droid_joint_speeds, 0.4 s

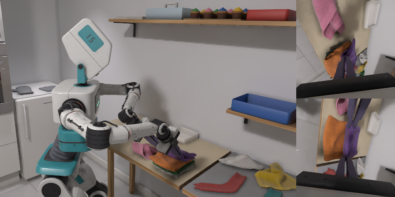R joints 99 62 -105 104 -87 42 -93, 573 -214 898, 49 43 -76, 54 53 65, 7. L joints 95 -14 -101 90 53 -96 49, 485 -117 897, 71 10 -70, 55 53 64, 7. Torso joints 288. Base. Camera 311 -1323 1514, 8 96 -28, 100 -8 4

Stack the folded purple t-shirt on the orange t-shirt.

[-0.11, 0.13, -0.03, 0.08, -0.05, -0.17, -0.08, 1.00, -0.07, -0.11, -0.11, -0.04, -0.09, -0.02, 0.09, 0.95, 0.000, 0.000, 0.000, 0.000]
